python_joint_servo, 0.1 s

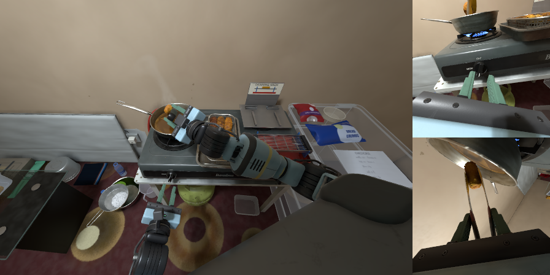R joints 70 28 -47 110 -11 -42 15, 659 -87 803, 93 35 -10, -34 73 -59, 43. L joints 25 4 -33 106 -29 -19 4, 491 6 601, 89 -41 -21, -46 -80 -38, 28. Torso joints 248. Base. Head -24 49. Camera 233 -32 1144, 60 -27 -75, -41 -91 0
right.servo_j([1.223, 0.489, -0.823, 1.919, -0.190, -0.734, 0.268])
right.gripper.move(0.043)
left.servo_j([0.434, 0.071, -0.575, 1.855, -0.509, -0.324, 0.072])
left.gripper.move(0.028)
torso.move(0.248)
base.move(0.000, 0.000, 0.000)
head.move(-0.419, 0.851)

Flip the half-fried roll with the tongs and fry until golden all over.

right.servo_j([1.044, 0.249, -0.646, 1.879, -0.514, -0.735, 0.492])
right.gripper.move(0.041)
left.servo_j([0.433, 0.071, -0.574, 1.856, -0.510, -0.322, 0.072])
